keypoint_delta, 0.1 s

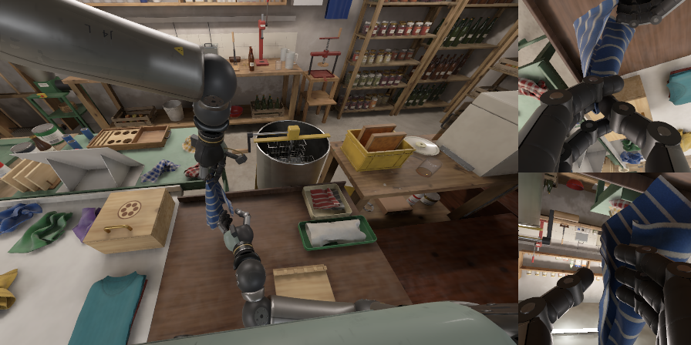R -96 566 321, -32 29 90, -88 25 -40, 19, tips 0 -20 145, 23 18 146, 0 17 146, -23 18 146. L -150 390 358, -23 97 7, -32 -1 -95, 0, tips 0 3 143, 23 7 143, 0 -11 150, -23 5 143. Base. Camera 778, 0 73 69, 100 0 0

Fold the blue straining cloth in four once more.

R498502505504498502496501498t500499499i500500500m500500500r500500500 L500500500501500500501500500t500488494i500500500m500517493r500500500 B500500500
